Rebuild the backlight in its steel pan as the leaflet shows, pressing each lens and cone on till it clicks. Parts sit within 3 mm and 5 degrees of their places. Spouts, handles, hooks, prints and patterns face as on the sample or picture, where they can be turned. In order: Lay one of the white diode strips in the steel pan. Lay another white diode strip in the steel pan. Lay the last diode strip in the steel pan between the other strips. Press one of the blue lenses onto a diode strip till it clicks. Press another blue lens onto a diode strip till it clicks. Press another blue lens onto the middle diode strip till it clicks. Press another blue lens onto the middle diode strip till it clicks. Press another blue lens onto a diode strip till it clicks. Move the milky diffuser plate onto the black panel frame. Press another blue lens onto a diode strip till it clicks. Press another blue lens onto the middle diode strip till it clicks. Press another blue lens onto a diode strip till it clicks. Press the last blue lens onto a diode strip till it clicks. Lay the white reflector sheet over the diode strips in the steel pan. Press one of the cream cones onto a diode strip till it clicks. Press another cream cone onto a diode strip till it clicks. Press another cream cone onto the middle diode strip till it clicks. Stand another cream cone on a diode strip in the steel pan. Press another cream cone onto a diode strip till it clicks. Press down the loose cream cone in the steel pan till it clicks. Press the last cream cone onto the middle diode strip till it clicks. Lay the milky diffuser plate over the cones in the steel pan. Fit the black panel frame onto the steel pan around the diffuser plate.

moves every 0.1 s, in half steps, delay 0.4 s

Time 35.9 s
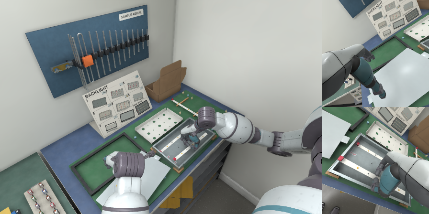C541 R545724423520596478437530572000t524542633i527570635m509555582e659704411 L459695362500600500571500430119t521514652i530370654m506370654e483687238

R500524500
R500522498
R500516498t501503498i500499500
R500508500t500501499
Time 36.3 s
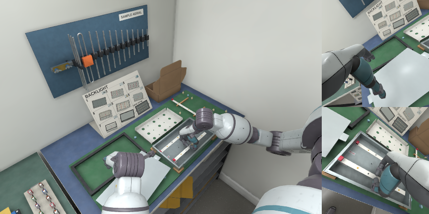C541 R544727425523596481437529572000t524542633i527570635m509555582e658703412 L459695362500600500571500430119t521514652i530370654m506370654e483687238

Rt500499500i500501500
R500508500500500498500
Rt500499500i500503500
Rt500499500
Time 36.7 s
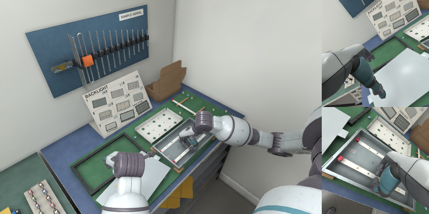C541 R544731425522596481437529572000t524542633i527570635m509555582e659704411 L459695362500600500571500430119t521514652i530370654m506370654e483687238

Rt500497500i499506502
Ri499506502
Rt500496500i498507502
Ri499507502
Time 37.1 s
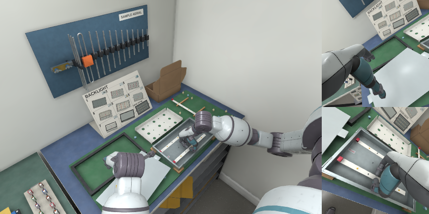C541 R544731425523595481437529572001t524540633i528569633m509555582e658704411 L459695362500600500571500430119t521514652i530370654m506370654e483687238

Ri499506503
R502508499t501496501i499506503
hold
hold
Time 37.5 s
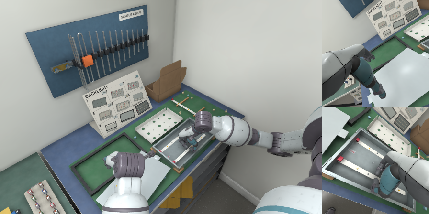C541 R544731425523596481437529572004t524539633i527572633m509555582e658704411 L459695362500600500571500430119t521514652i530370654m506370654e483687238

hold
R502490499t500500501i499507502m500500508
R501470502500502500500
R501454523501510502500t499502500i499503500m500501508e491488518
